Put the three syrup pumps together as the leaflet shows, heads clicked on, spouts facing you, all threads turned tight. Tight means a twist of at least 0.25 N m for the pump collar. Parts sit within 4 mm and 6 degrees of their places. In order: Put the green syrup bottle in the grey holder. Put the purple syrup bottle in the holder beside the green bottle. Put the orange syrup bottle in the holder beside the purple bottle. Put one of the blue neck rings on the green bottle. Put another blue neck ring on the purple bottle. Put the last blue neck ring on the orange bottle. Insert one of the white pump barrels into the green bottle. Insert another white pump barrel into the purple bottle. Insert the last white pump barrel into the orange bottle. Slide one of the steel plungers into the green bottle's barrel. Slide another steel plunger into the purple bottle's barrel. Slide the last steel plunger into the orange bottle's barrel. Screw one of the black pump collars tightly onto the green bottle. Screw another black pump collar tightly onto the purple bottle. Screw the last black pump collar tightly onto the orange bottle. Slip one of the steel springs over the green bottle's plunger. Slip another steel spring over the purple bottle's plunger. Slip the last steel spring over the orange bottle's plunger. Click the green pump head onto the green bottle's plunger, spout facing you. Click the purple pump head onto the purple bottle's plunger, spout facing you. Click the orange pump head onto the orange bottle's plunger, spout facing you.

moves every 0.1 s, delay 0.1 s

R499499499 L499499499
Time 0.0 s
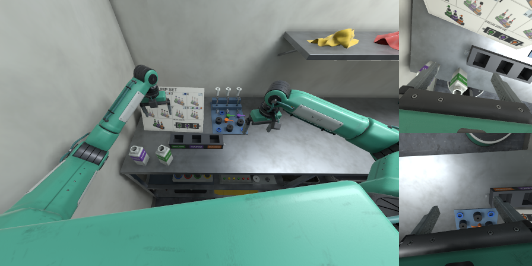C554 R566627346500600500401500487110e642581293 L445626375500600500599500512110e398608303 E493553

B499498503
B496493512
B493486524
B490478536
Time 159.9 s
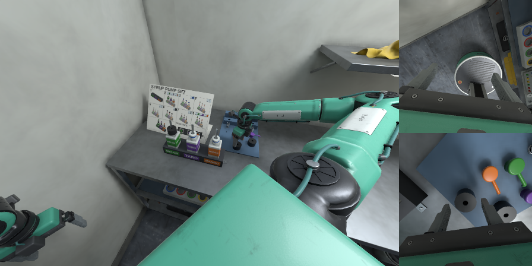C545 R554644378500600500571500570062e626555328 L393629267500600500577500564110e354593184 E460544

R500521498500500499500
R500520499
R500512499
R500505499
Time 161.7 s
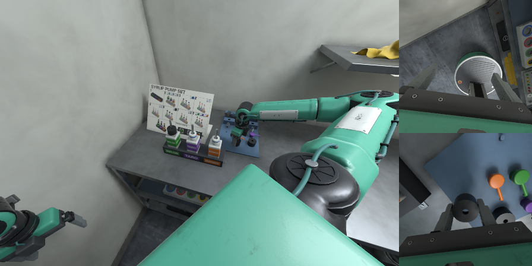C545 R550641378501600500558499582047e625555331 L393628267500600500577500564110e354593184 E460544

R467444500500461500500
R466444500500460500500
R465446499500460500500
R463448499500460499500
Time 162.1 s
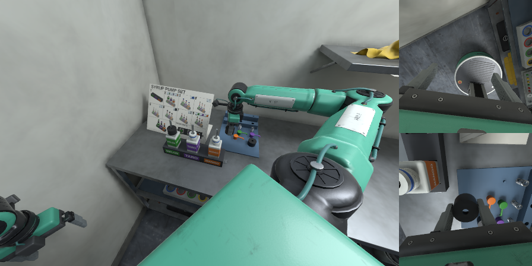C545 R536618379500600501506499600047e620556337 L393629267500600500577500564110e354593184 E460544

R461452498500460499500e468500532 Le500500501
R458456496500460500500
R458462494500460500500
R460471492500461500500
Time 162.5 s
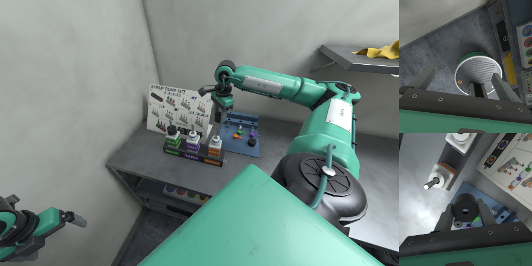C545 R520598378500600501449500586047e608557349 L393628267500600500577500564110e354593184 E460544

R465477492500461500500
R469481492500460500500
R472485491500460500500e471495516
R475488490500460500500e475494513
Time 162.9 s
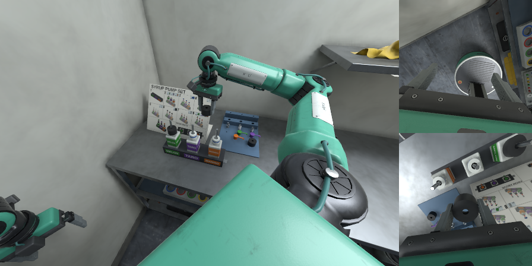C545 R505587375500600500410500543047e594555359 L393628267500600500577500563110e355593183 E460544

R476490490500460500500
R477494491500461500500
R480501492500467500500
R485509493500473500500
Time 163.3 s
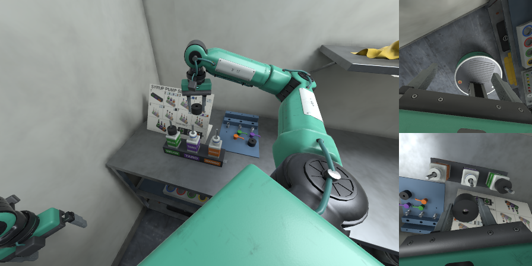C545 R494583372500600500401500486047e584554364 L393629267500600500577500564110e355593183 E460544

R491515495500483500500
R496517497500491500500
R499512498
hold
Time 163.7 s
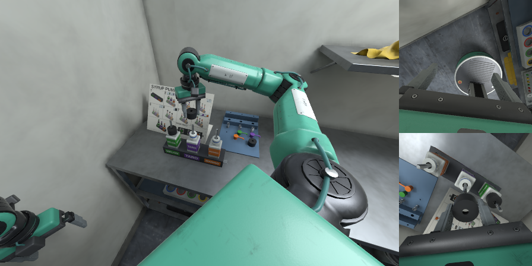C545 R489589370501600500409501459047e580556365 L393629267500600500577500563110e355593183 E460544

hold
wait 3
R501499500
hold
R501499499
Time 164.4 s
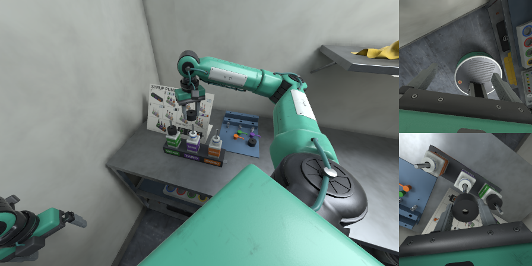C545 R489590370501600500409501459047e580557365 L393629267500600500577500564110e355593183 E460544

hold
hold
R501503497501493500500
R502507495501486500500
R503509493500481500500
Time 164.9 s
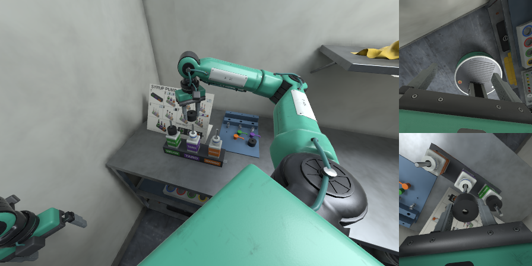C545 R489592369501600501412501452047e580557365 L393629267500600500577500564110e355593183 E460544

R503510493500479500500
R502511493500478500500e504502499
R502512494500479500500e502501499
R501512496500481500500
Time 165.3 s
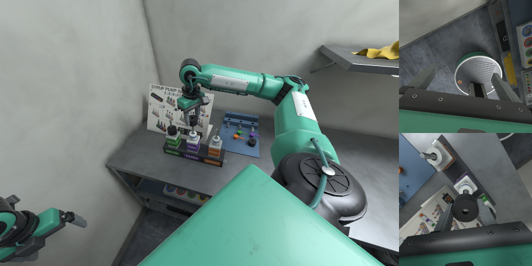C545 R490597367500600501431501428047e582558364 L393629267500600500577500564110e355593183 E460544

R501513498500483500500
R500512499500486500500
R501511499500488500500
R501510499500493500500
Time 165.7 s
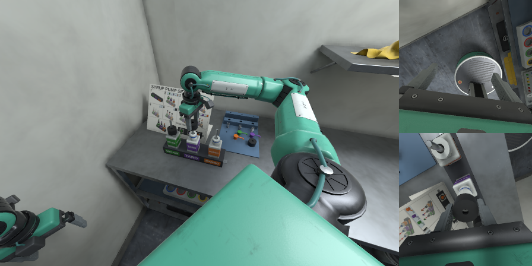C545 R490602366500600500450501414047e583560364 L393629267500600500577500564110e355593183 E460544

R500510499
R500511499
R501511499
R501507499
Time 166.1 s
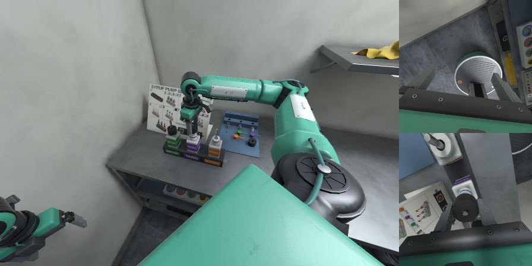C545 R490607366500600500453500412047e584562364 L393629267500600500577500564110e355593183 E460544

hold
hold
hold
R500504499
R500508499
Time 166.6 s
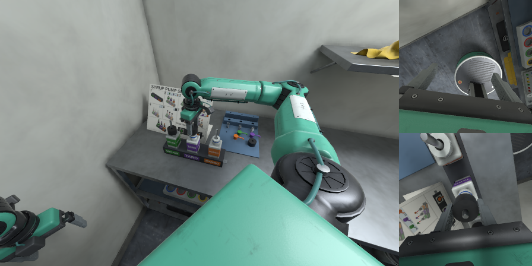C545 R491609366500600500453500412047e584562364 L393629267500600500577500564110e355593183 E460544

R501510499
R501509499
R501508499
R500508499
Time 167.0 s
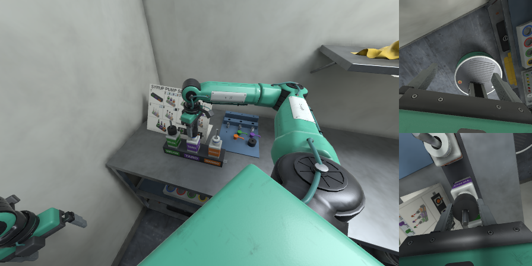C545 R491613366500600500453500412047e584564363 L393629267500600500577500564110e355593183 E460544

R500508499
R500507499
R501504499
hold
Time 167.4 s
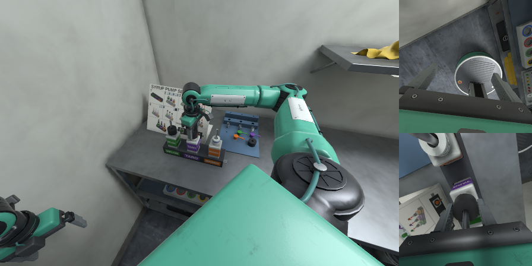C545 R490616366500600500453500412047e584565363 L393629267500600500577500564110e355593183 E460544

hold
R500499499
hold
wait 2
R501500499500517500505
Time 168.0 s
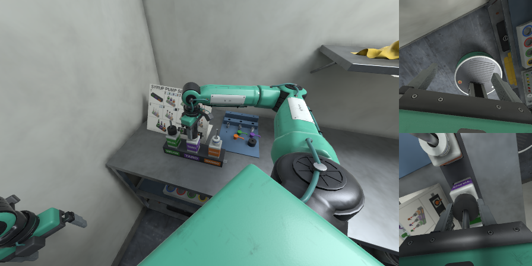C545 R490616366500600500453500412047e584565363 L393629267500600500577500564110e355593183 E460544

R501501499500535500500
R501501499500546500500
R501501499500552500500
R501501499500555500500
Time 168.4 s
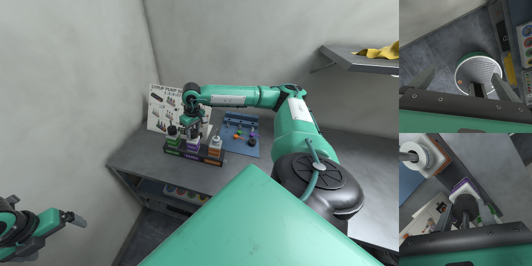C545 R490616367500600500421500439047e584565363 L393629267500600501577500563110e355593183 E460544

R501501499500556500500e497499501
R500501499500555500500
R500501499500556500500
R501501499500556500500
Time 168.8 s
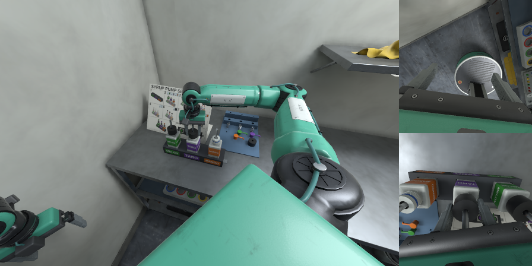C545 R490616367500600500401500514047e584565364 L393628267500600500577500564110e355593184 E460544

R501501499500556500500
R501501499500555500500
R500501499500556500500
R500501499500556500500e497499501
